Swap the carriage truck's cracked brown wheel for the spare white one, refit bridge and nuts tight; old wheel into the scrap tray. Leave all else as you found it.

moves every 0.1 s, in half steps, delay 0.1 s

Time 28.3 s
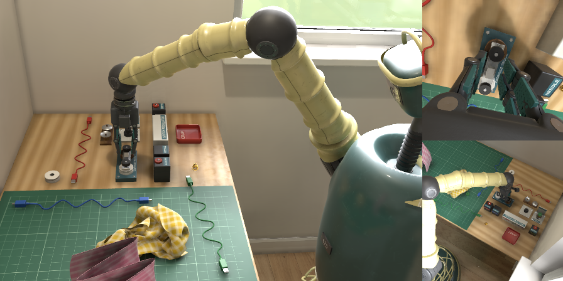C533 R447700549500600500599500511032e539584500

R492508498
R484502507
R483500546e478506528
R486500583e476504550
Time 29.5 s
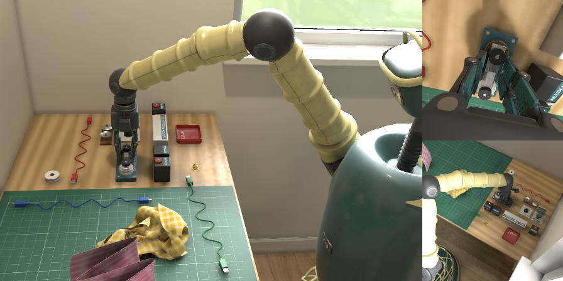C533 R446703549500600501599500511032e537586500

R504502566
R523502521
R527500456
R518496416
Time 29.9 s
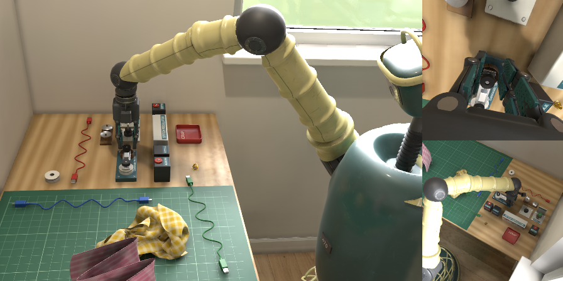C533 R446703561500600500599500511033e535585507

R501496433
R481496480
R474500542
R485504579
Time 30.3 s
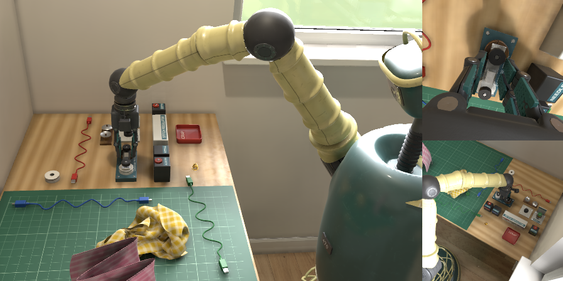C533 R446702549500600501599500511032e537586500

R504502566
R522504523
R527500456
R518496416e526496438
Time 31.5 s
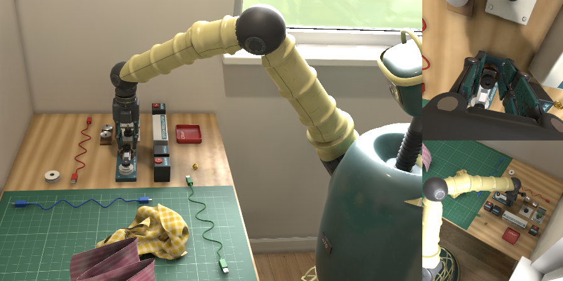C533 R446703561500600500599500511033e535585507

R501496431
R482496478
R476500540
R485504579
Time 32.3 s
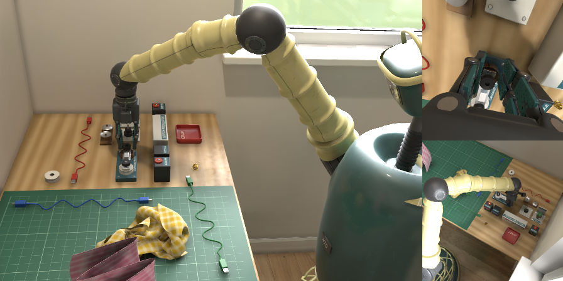C533 R446703561500600499599500511033e535585508

R517496432e520498451
R513496474e507498483
Re502498498
R510498502
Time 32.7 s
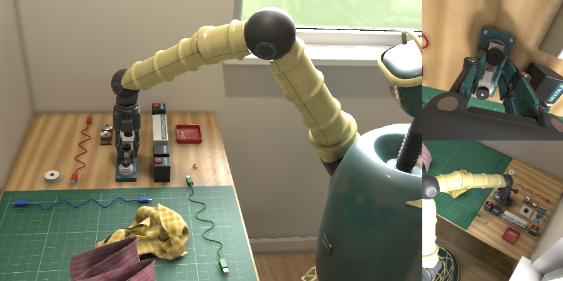C533 R448703549499600500599501512034e539584499

hold
hold
R492498500
R476498508
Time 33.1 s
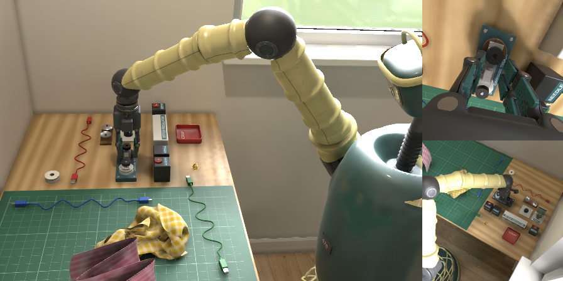C533 R448703549499600500599501512034e539584500

R473498544
R485500579
R506502564
R524502523
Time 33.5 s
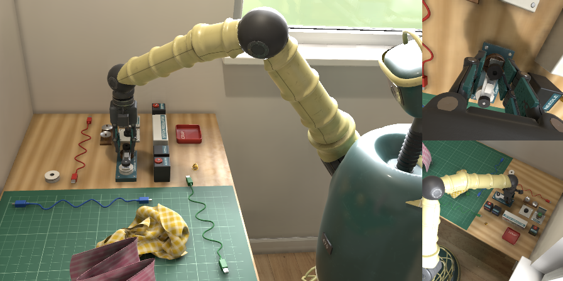C533 R445702558501600500599499511033e534586506

R525498478
R514496458
R504494468
R496494489
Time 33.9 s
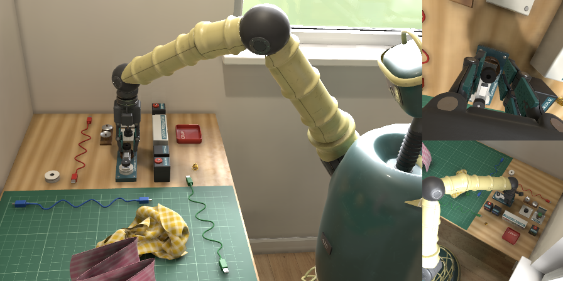C533 R447703556499600500599501511033e537584505

R492496500
R494500499
hold
hold
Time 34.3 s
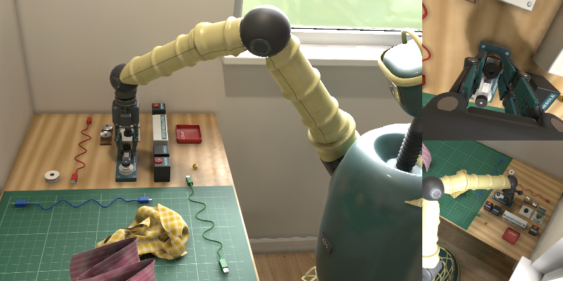C533 R446702555500600500599500511032e537585504

R500498498500500500480
hold
hold
R502500500
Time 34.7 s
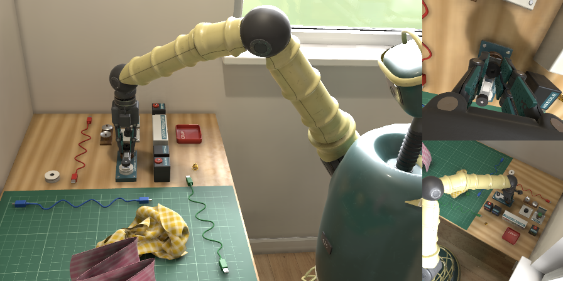C533 R446702555500600500599500511022e537585504

R502500500500498500500
R502498500500484500500
R500496500500470500500
R500494500500466500500
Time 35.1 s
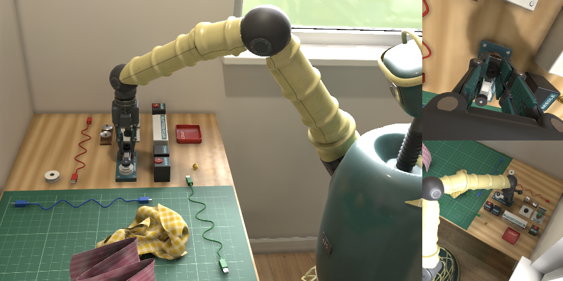C533 R446702555500600500599500516022e537584505

R500494500500470500500
R500496498500482500500
hold
R502500500500498500500
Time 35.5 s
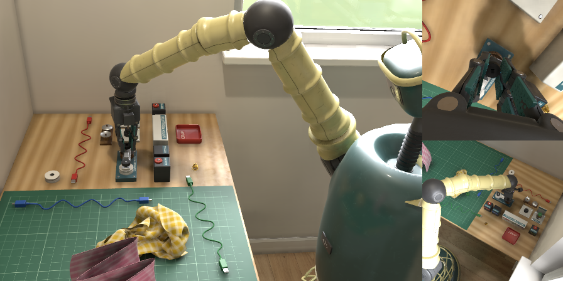C533 R446701555500600500593500536022e539582510

hold
R500498500
R500496500
R500488500
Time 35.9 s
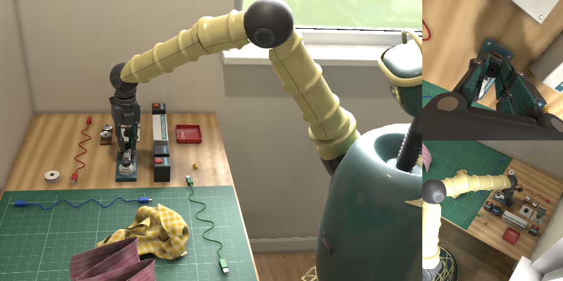C533 R446701555500600500593500537022e539582510

R498478500500502500500
R480470498500510500500
R460472496500516500500e479520482
R440490495500520500500
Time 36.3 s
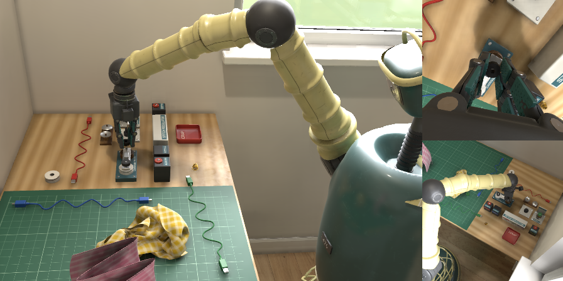C533 R445697555500600500594500534022e539582509

R430510493500520500500
R444536495500520500500
R464558497500520502500
R484556499500516502500
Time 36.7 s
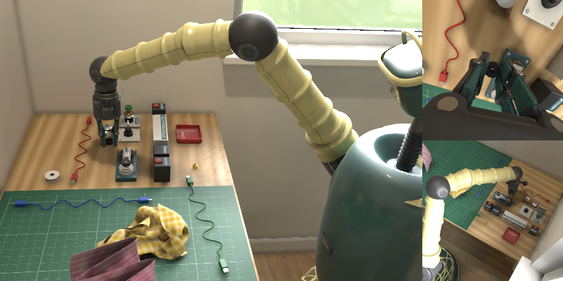C533 R432699554501600500598499519022e529591507

R496546499500510502500
R502538498
R502534498
R500522500
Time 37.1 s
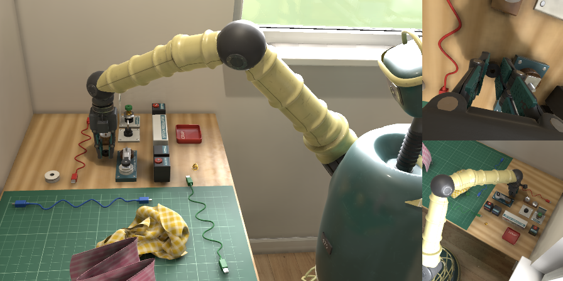C533 R429710553500600500599500511022e524595507

R502512500500500500514
hold
hold
hold
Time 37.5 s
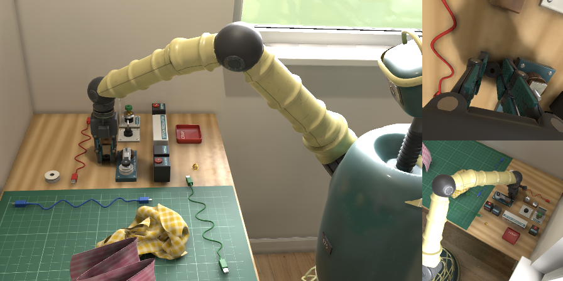C533 R430713553500600500599500511035e523596507

hold
hold
R500484500
R500466500
R503444496
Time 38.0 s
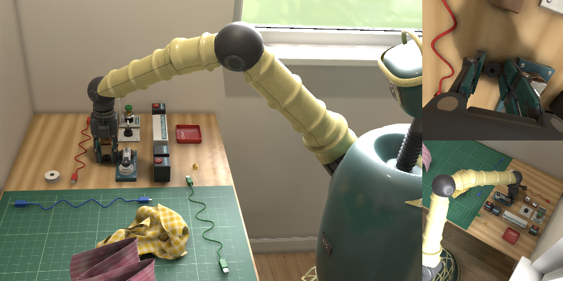C533 R429712554500600500599500511036e523596507

R508434489500500500497
R524438468
R541452447
R554472431e552474439
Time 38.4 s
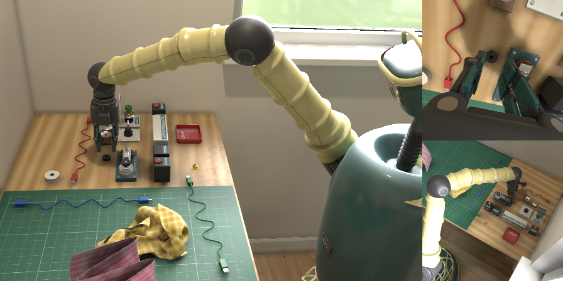C533 R432699551500600500599500511033e530590504

R559490428
R554498433e551478457
R546500442e547472489
R535500456e535476499
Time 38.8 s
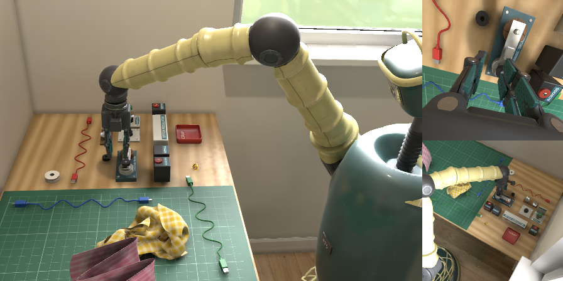C533 R444696536499600500599501511033e542585492

R524502470
R511502484
R503500494
hold
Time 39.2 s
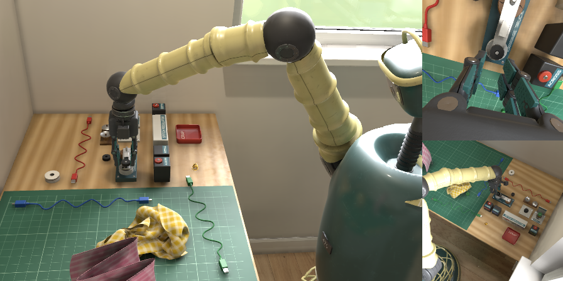C533 R449696529499600500599500511033e547582491

hold
R500516500
R502532500
R502534502
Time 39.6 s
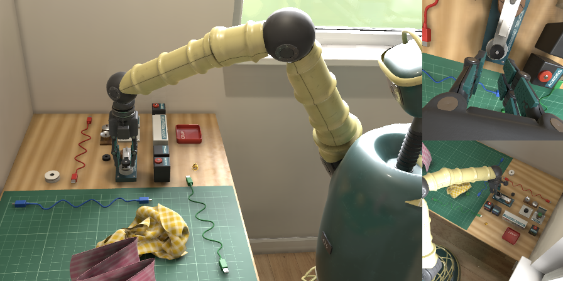C533 R449698529500600500599500511033e547582491

R500522500
R493508497
R485502505
R483500546
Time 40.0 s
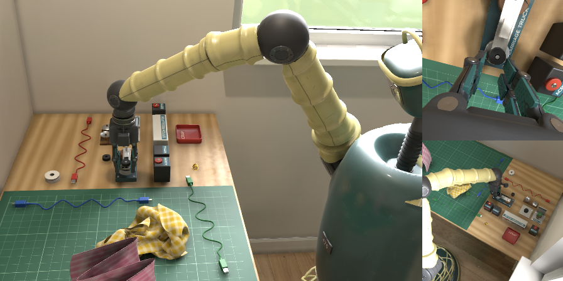C533 R449703529500600500599500511033e544583491

R484500582
R501500569
R521500520
R527498456
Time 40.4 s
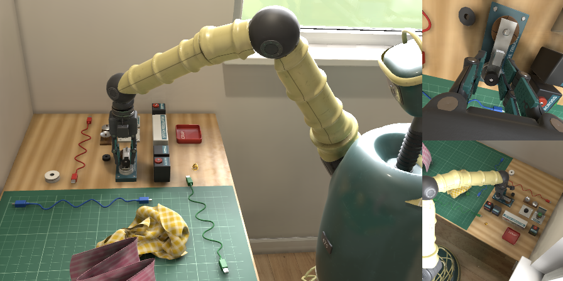C533 R448703541501600499599500511033e541583499

R516496418
R499496433
R480496478
R474500542
